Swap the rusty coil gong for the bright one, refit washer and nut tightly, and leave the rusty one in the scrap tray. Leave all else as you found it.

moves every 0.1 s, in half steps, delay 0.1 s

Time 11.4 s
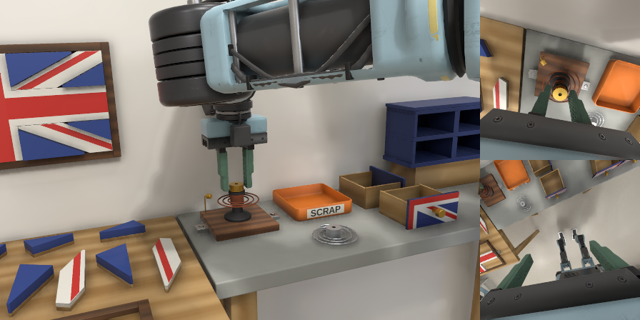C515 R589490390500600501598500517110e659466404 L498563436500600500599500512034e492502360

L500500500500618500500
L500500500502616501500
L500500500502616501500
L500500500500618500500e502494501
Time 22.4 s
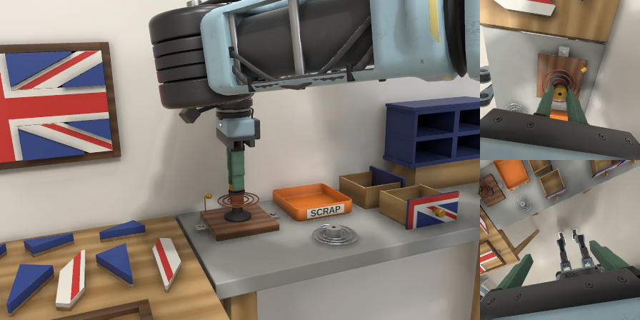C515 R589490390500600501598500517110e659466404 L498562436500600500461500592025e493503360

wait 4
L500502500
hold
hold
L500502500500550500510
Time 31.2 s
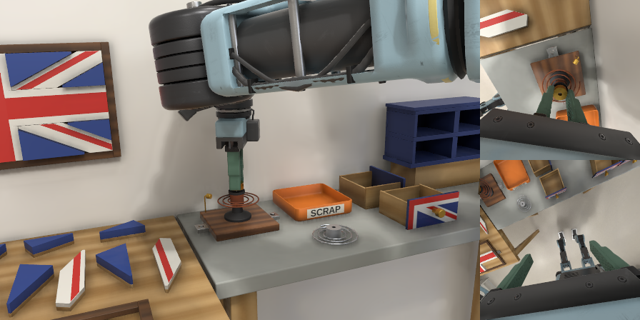C515 R589490390500600501598500517110e659466404 L498563436500600500535500594025e492502360

L500500500500618500500
L500500500500618500500
L500500500500618500500e500494500
L500500500500618500500
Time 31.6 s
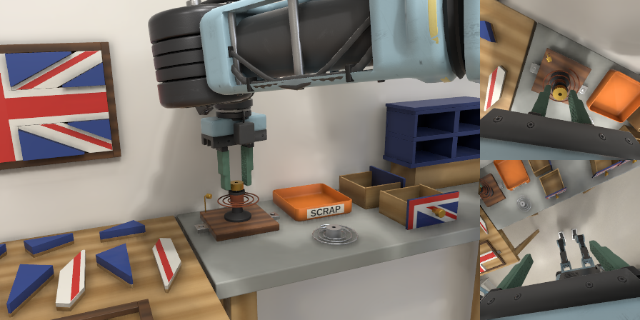C515 R589489390500600501598500517110e659466404 L498563436500600500595500531034e492502360

L500500500500618500500
L500502500500618500500
L500500500502616501500e497494497
L500500500502618501500
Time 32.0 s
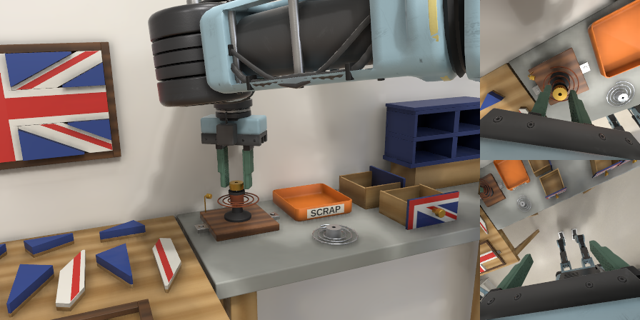C515 R589490390500600501598500517110e659466404 L498563436500600500584500446034e492501359

L500500500500618500500
L500502500499616502500
L500500500499616502500e502494501
L500498500500618500500
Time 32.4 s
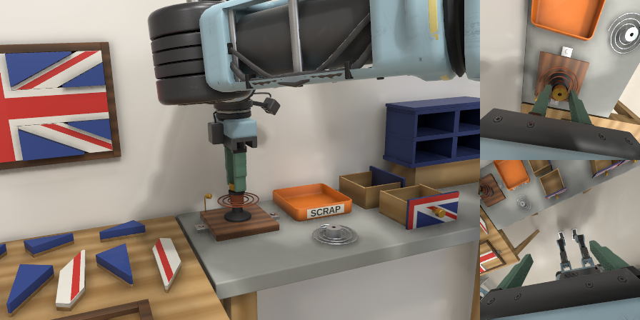C515 R589489390500600501598500517110e659466404 L498563436500600500512500401034e492501360

L500498500500602500466
L500502500500520500500
L500500500500432500500e500498500
L500500500500390500500
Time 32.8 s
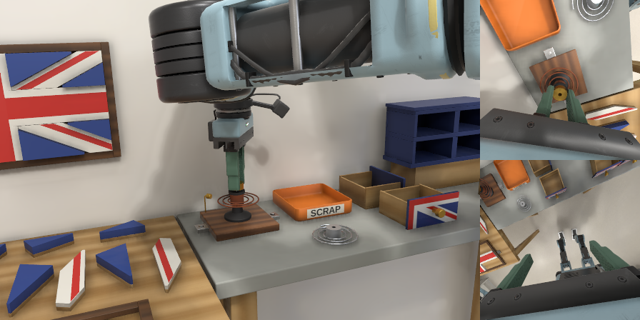C515 R589489390500600501598500517110e659466404 L498563436500600500494500400024e492501360

L500500500500382500500
L500500500500382500500e498500499
L500500500501382498500
L500500500500382500500
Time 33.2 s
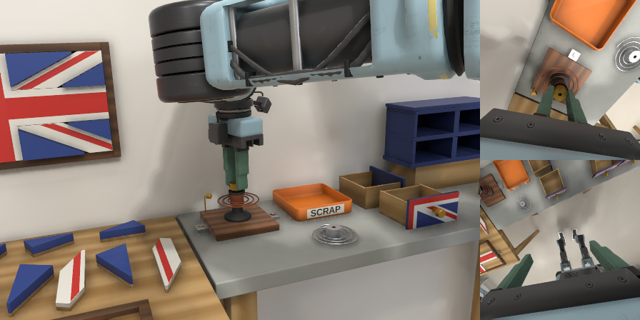C515 R589490390500600501598500517110e659466404 L498563436500600500574500432024e492501360

L500500500500382500500e502498501
L500500500500382500500
L500500500501382498500
L500500500501382498500
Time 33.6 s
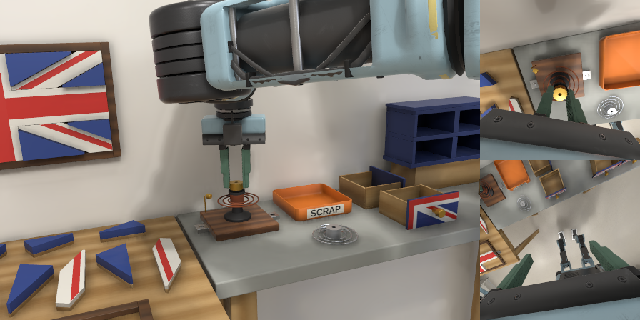C515 R589490390500600501598500517110e659466404 L498563436500600500599500515024e492502360

L500500500500382500500e500498500
L500500500500382500500
L500500500501384498500
L500500500501384498500e498500499
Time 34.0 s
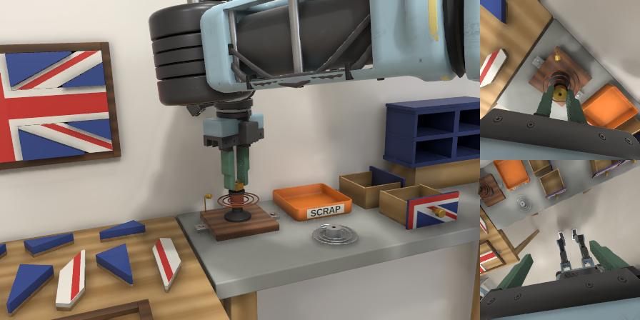C515 R589490390500600501598500517110e659466404 L498563436499600500551500586024e492502360

L500500500501382498500
L500500500501382498500
L500500500500398500510
L500500500500482500500e500496500
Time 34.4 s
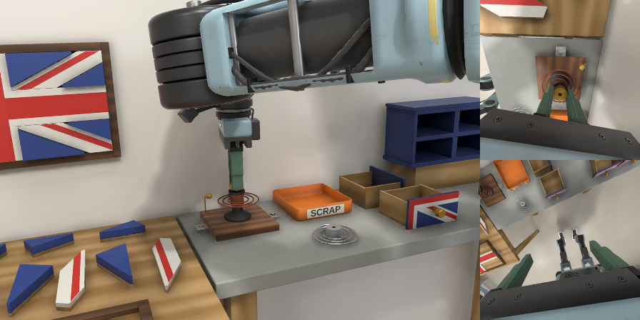C515 R589489390500600501598500517110e659466404 L498562436500600500470500595031e492503360

L500500500500570500500
L500500500500608500500
L501502498500616500500
L500500500500618500500e498494496
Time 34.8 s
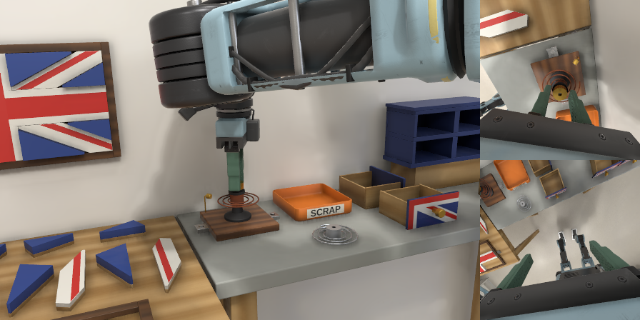C515 R589490390500600501598500517110e659466404 L498563436500600500535500594034e492503360

L500500500500618500500
L500500500500618500500
L500500500500618500500
L500500500500618500500e498494499
